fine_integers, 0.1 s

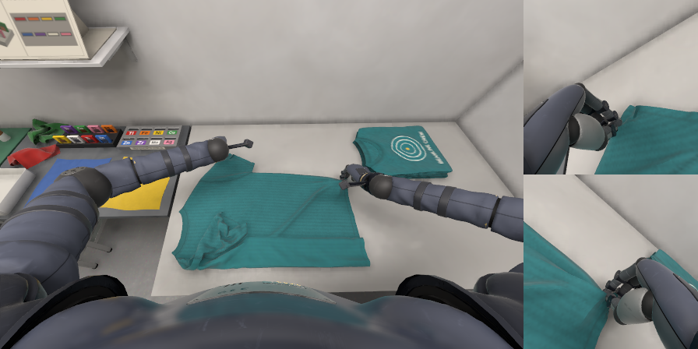R 503 -337 857, 8 0 -100, 100 1 8, 0, tips 16 53 118, 22 61 126, 3 54 124, -12 51 122, -28 53 109. L 604 151 903, 8 2 -100, -96 -26 -9, 0, tips 15 -48 121, 24 -53 126, 3 -46 124, -13 -51 122, -28 -53 110. Base. Head 0 58. Camera 119 0 1533, 53 0 -85, 0 -100 0
50309,-33668,85722,21666,21922,936,0,1572,5344,11779,2223,6069,12629,277,5387,12399,-1241,5087,12189,-2800,5283,10929,60365,15084,90262,-24346,18711,-797,0,1467,-4771,12103,2365,-5252,12619,346,-4649,12386,-1261,-5084,12174,-2769,-5301,10968,0,0,0,-14,10126

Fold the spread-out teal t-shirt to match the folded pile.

50316,-33666,85726,21665,21922,943,10,2031,7636,10257,1957,3376,11409,445,4449,11933,-1241,5081,12190,-2793,5278,10930,60779,14970,90135,-24781,18337,-740,108,1269,-3512,12206,2411,-5811,12727,249,-5702,12590,-1261,-5746,12173,-2768,-5857,10967,24,0,-3,-14,10110
